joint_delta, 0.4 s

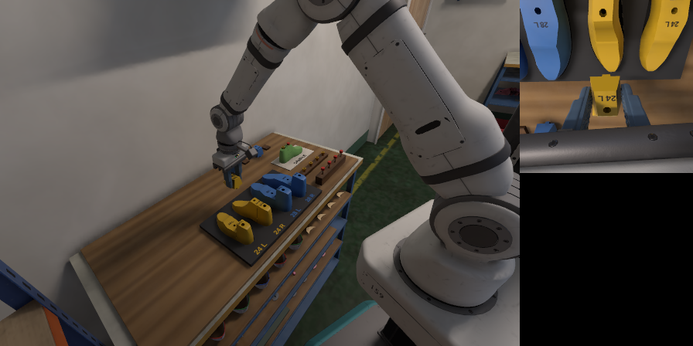R joints 66 35 103 0 36 -1, 284 -508 134, 3 -8 -100, 91 42 0, 34. Torso joints 574. Base. Camera 462 78 589, -34 -74 -58, -88 47 -8

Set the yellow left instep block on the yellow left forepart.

R410466593490443599485 B500500500
